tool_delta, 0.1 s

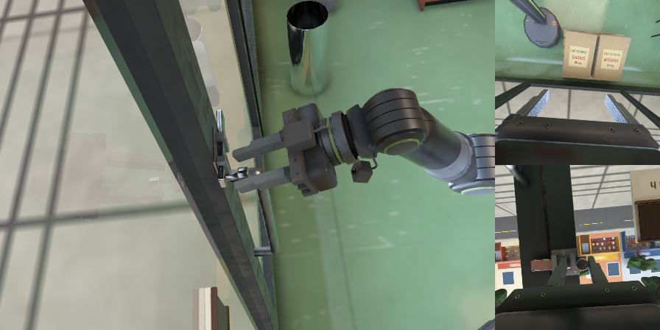R -76 559 333, -94 32 -7, 7 0 -100, 40. L 380 548 -424, 0 100 0, 5 0 -100, 110. Camera 2058, -11 85 52, 99 13 0

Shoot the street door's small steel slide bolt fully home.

R501499496501500501540 L500498500500500500500
